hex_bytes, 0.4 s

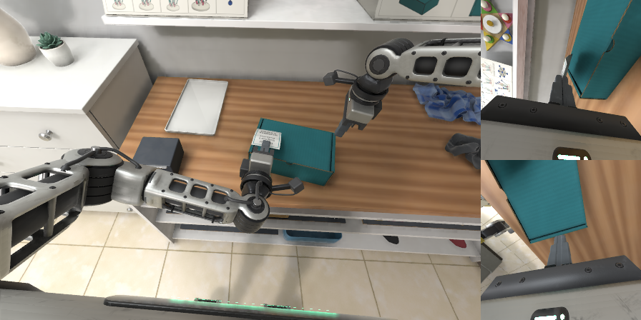R 276 405 390, -3 100 6, 35 -4 94, 0. L 67 413 345, 23 17 96, -4 99 -17, 0. Base. Head 4 54. Camera 556, 0 81 59, 100 0 0

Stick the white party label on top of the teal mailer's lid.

8028627F77F5810756FFBBC17AE9A680887F81CFFF800800800800800
